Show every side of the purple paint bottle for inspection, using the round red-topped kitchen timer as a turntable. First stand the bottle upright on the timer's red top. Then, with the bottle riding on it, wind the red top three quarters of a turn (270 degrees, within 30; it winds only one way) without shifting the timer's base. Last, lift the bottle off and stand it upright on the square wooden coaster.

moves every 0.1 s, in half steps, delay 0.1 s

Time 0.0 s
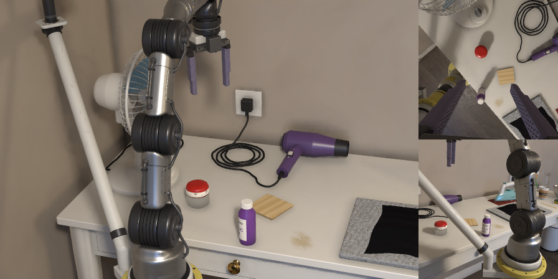C526 R494657653501600503588498548080e474600581

hold
R503504492502502501500
R508512481503504502500
R516524460505506503500
R525538440509508504500
R530548426511512505500
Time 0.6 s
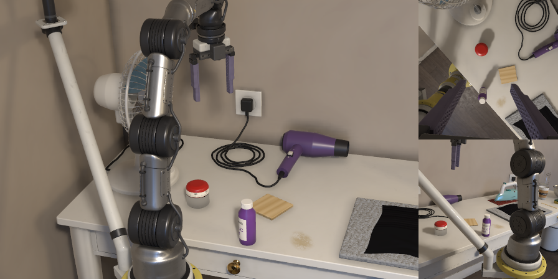C526 R497661646499600506590498544080e473599576

R532554420513512506500
R533560423513512506500
R533566425511512505500
R531570429511512505500
R530574430509510504500
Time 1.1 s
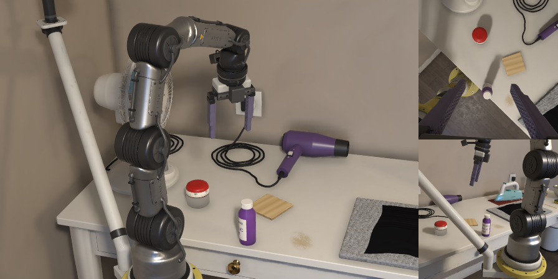C526 R506679624494598519595500533080e469596556

R527578434510510502500
R525582440510510502500
R524582446508508503500
R522582452506506502500
R516570463504506501500
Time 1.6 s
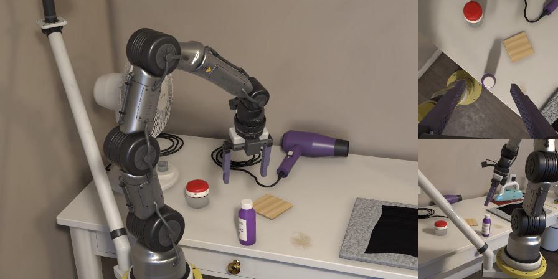C526 R513701608492596528597500525080e472598554

R510548475503504500500
R505526486
R502510494
R501502498500500500500
hold
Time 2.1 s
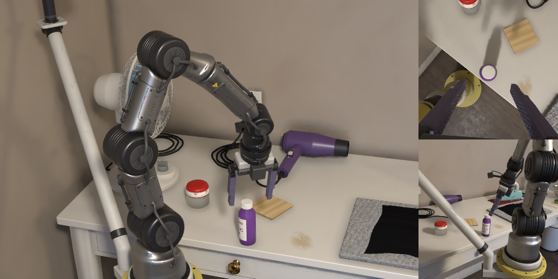C526 R515708604493595530597500523080e474600555

hold
R499508504
R498524510500500500493
R495548518
R493572527500500500490
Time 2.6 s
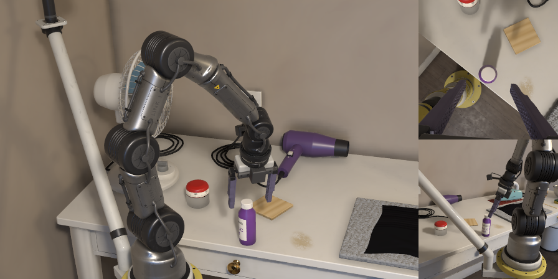C526 R514712606493595530597500523073e476600557

R492582529
R493576527
R495556518
R498534510
R498516506
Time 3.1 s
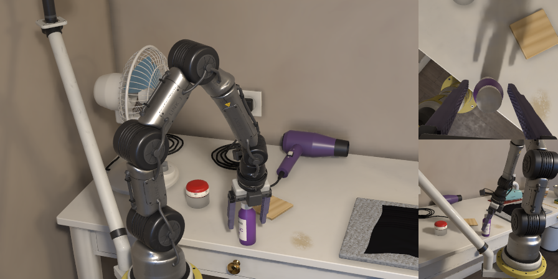C526 R513731612493595530597500523069e487608568

hold
R500500500
hold
R500500500500500500469
hold
hold
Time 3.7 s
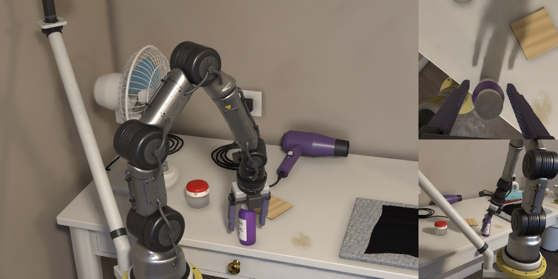C526 R513732613493595530597500523059e488610569

hold
hold
R499492502
R495480507500498500496
R489460519500494500500
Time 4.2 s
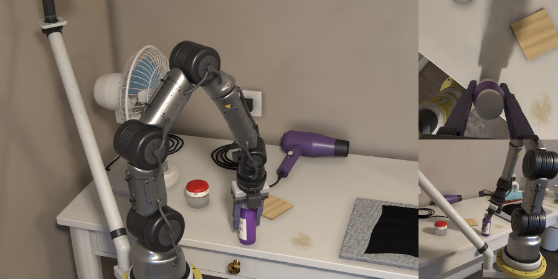C526 R512731613493595530597500523041e488609569

R481442531500488500500
R469432547500482500500
R459432562502478501500
R454440573502474501500
R450450578500472500500
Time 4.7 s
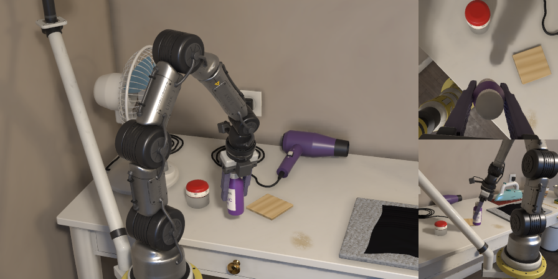C526 R503713627488595528592500540041e479602568

R447466582500470500500
R442482586502468501500
R441494588500468503500
R445500586502470501500
R455502571502474501500
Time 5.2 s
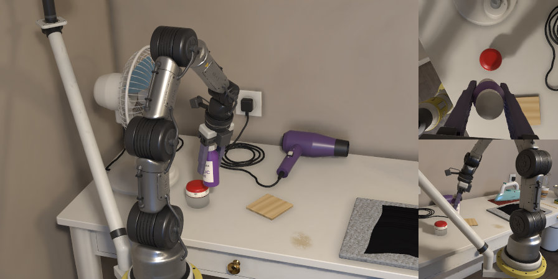C526 R489709648481595523578500563041e478604578

R468502549502482501500
R483502527502490501500
hold
hold
hold
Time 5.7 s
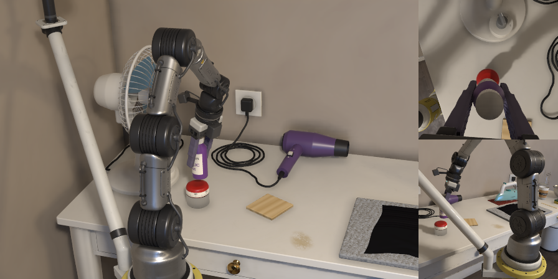C526 R483709657478595521570500572041e478607587

hold
R498508503
R493516507
R489526509
R488530511
R493524507
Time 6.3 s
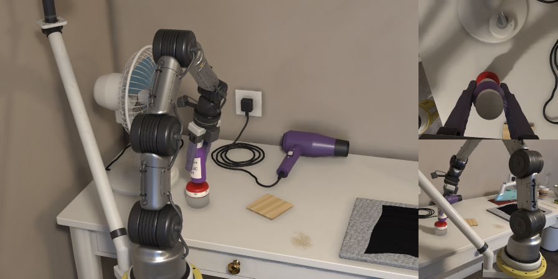C526 R481715659478595521570500572041e478609591

R498512503
R499506502
hold
hold
R500500500500500500539
hold
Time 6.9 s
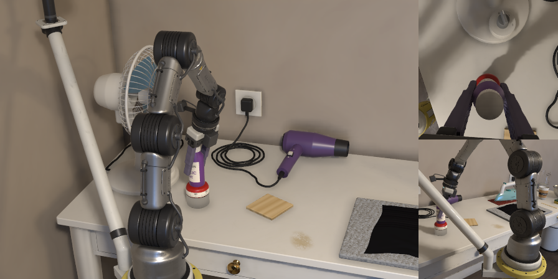C526 R481716659478595522570500571041e478610592

hold
hold
hold
hold
R500500500500498500500
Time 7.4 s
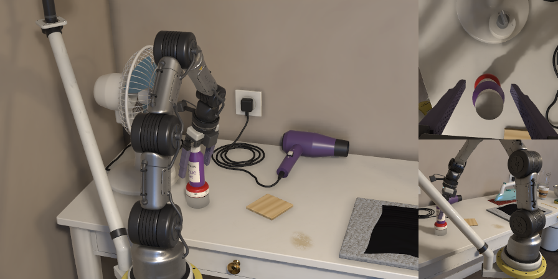C526 R481716659478595522570500571080e478610592

R500502497500490500500
R500504497502478501500
R500508497500462503500
R499510494500446503500
R499512494502436504500
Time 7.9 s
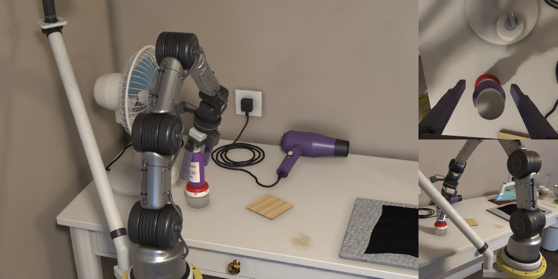C526 R481718659473595516553500585080e480612595

R501512496502434504500
R501512496502434504500
R502512497501432506500
R502512497499432504500
R504512498499432504500
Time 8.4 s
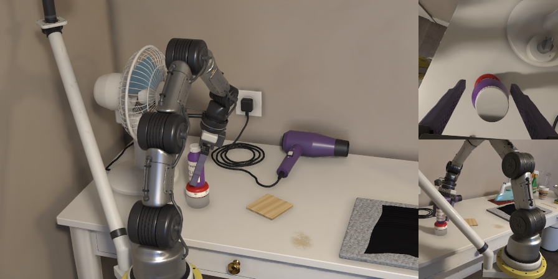C526 R481720657464593500499500600080e483618603

R504512498499432504500
R504512498498434503500
R503514500498434503500
R503516500498438503500
R502522501499452502500
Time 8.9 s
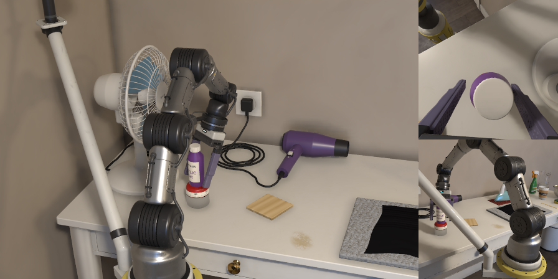C526 R482724657469592476440500580080e484627613

R502526501499468502500
R500524500500482500500
R500520500
hold
R500504500
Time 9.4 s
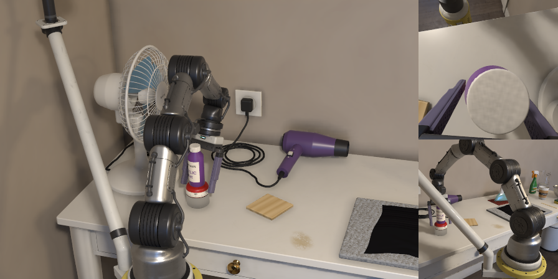C526 R482730657476591468420500560080e482632618

hold
hold
R500500500500500500460
R500500500500500500460
R500500500500500500460
R500500500500500500490
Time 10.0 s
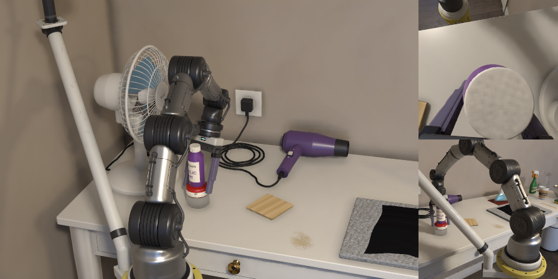C526 R482730657476591468420500560061e482633618

R500502500500500500490
R500508500500500500490
R501514498500502500500
R501516498500506500500
R501516498500512500500
R501516498500522500500
R501518498500532500500
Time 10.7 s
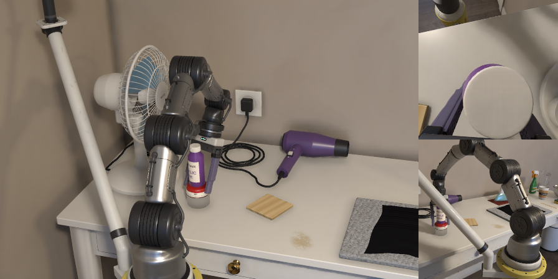C526 R482730657472591470426500567061e483632618

R501518498500536500500
R501518498501538498500
R501518498501540498500
R501518498501540498500
R501518498500540500500
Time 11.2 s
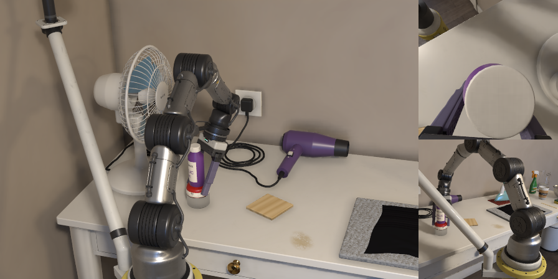C526 R482730657463591481454500589061e486629614

R501518498498540499500
R501518498500538497500
R501518498500538497500
R501518498500540497500
R501518498500540497500
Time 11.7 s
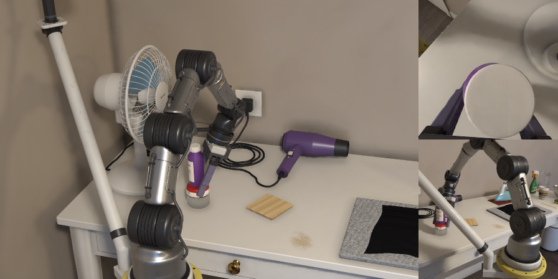C526 R482730658459591494484500599061e487627610

R501518498498540499500
R501518498498540499500
R501518498500540497500
R501518498500540497500
R501518498500540497500
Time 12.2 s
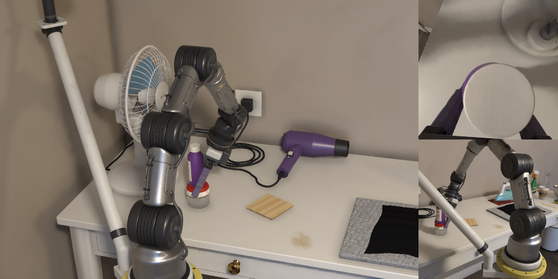C526 R482730658460591508520500598061e487623605

R501516498498540499500
R501516498498540499500
R500516497498540499500
R500516497498538499500
R500516497498538499500
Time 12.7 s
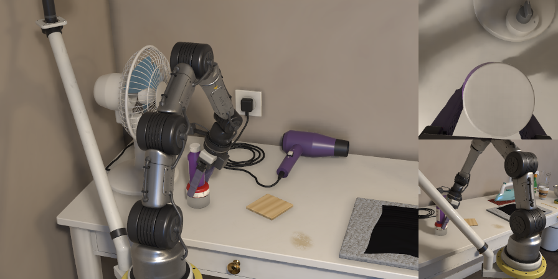C526 R482730658465591522554500584061e486619600

R501516496498540499500
R501516496498540499500
R501516496498540499500
R501516496498540499500
R501516496497540498500
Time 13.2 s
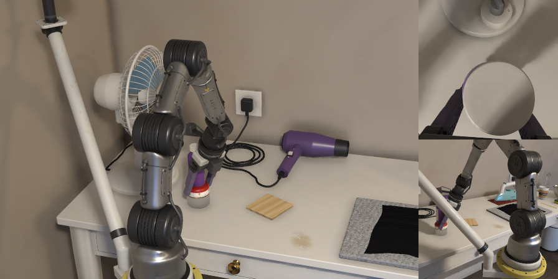C526 R482730658476591534582500557061e482616595

R501516496497540498500
R501516496498538499500
R501516496498538499500
R501516496497538498500
R501516496496536499500
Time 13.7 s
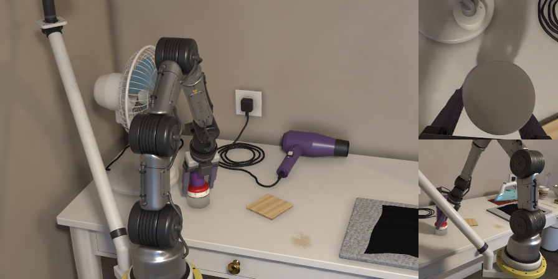C526 R482730658488591540596500528061e478614593

R501516496497528500500
R501516496497518500500
hold
hold
R500508497
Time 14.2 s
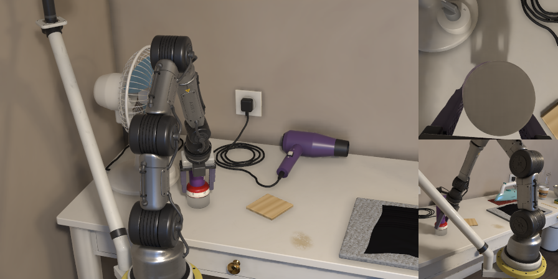C526 R482731658495591542599500511061e476613594

R500502497497502500519
R500500497
hold
hold
R500500500498498499500
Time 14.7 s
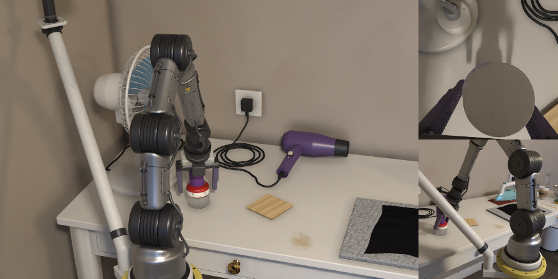C526 R482730658495591541599500511080e476612594

R500500500498494499500
R500500500500486500500
R500500500502472501500
R500498500500460500500
R500500500500448500500
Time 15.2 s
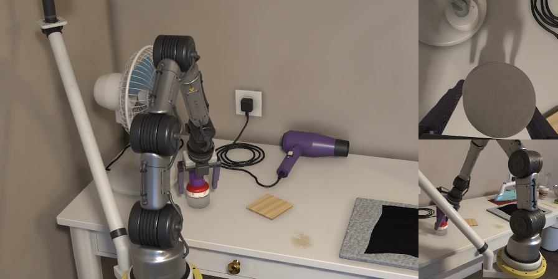C526 R482731658489591539597500526080e477613594

R498500499500440500500
R498500499500436500500
R497500500500436500500
R498500499500438500500
R500500500500438500500
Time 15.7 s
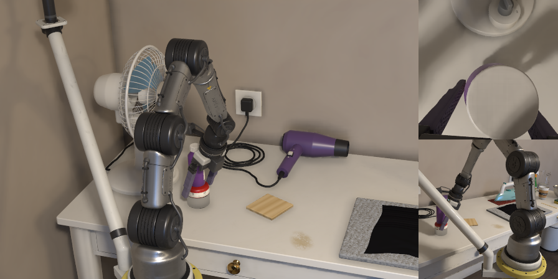C526 R482730658470591527567500574080e483616597

R500500500500436500500
R498500499500436500500
R498500499500438500500
R498500499500438500500
R500500500500438500500
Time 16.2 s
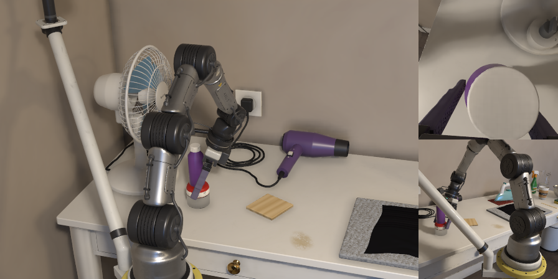C526 R482730658460591503507500600080e487623606

R501500498500438500500
R501500498500438500500
R498500499500436500500
R498500499500436500500
R501502498500438500500
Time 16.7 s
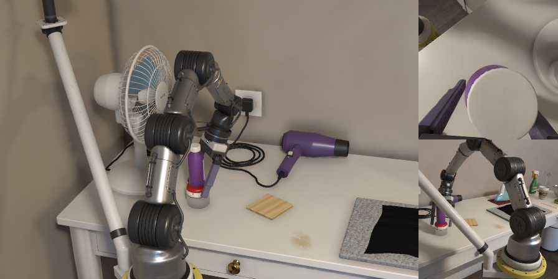C526 R482730657464591482455500589080e486628613

R501500498500446500500
R500500500500454500500
R500500500500468500500
R500500500500480500500
R500500500500490500500
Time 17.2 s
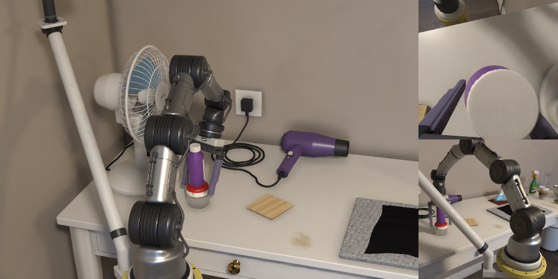C526 R482730657474591469422500563080e483632618

hold
hold
R500500500500502500460
R500500500500500500460
R500500500500500500460
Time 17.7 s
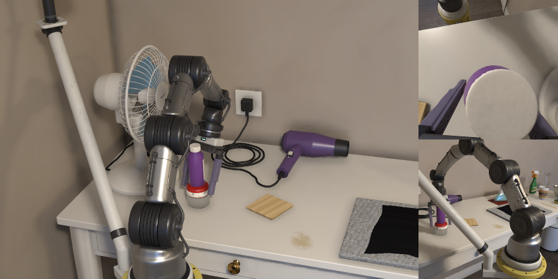C526 R482730657475591468420500561063e482632619

R500500500500500500460
R500502500500500500490
R500508500500500500490
R501514498500502500490
R501516498500506500500
R500516500500512500500
R498516499500522500500
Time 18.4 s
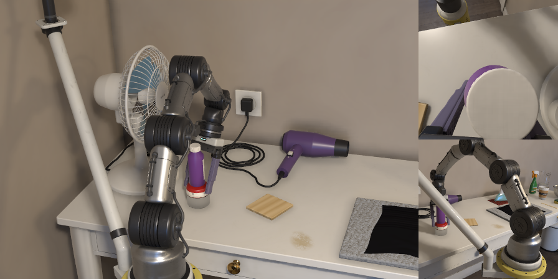C526 R482730657474591468423500564061e483632618

R498518499500532500500
R498518499500536500500
R498518499501538498500
R498518499501540498500
R498518499500540500500
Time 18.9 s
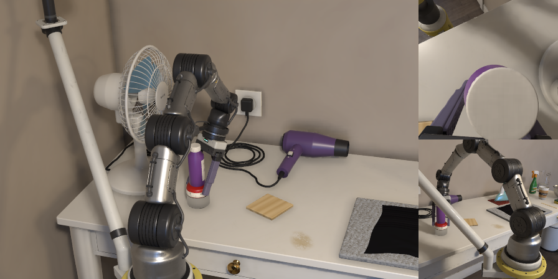C526 R482730657465591478447500585061e486630615

R500518500500540500500
R500518500500540500500
R500518500501540498500
R500518500501540498500
R501518498500540497500
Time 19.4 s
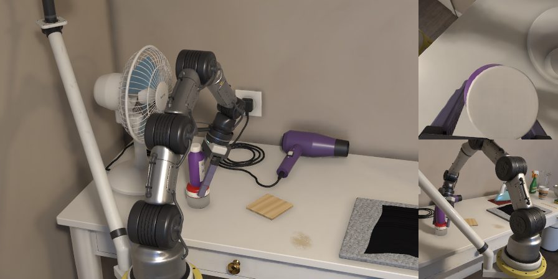C526 R482730657460591491477500597061e487627611

R501518498500540497500
R501518498500540497500
R501518498500540497500
R501518498500540497500
R501518498498538499500
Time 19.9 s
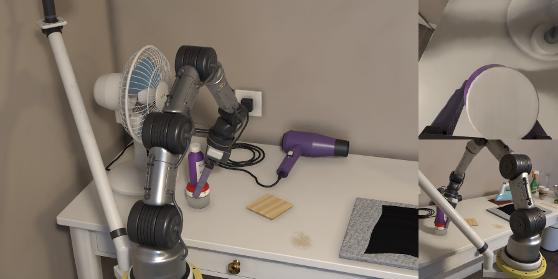C526 R482731658459591506513500599061e488623606

R501518498498538499500
R501518498500540497500
R501518498500540497500
R501518498498540499500
R501518498498540499500
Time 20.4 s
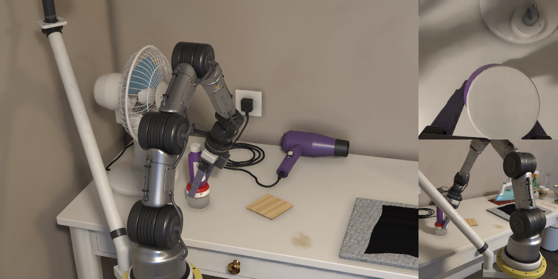C526 R482731658463591520547500588061e486619601

R501518498498540499500
R501518498498540499500
R501518498498540499500
R501518498497540498500
R500518497497540498500
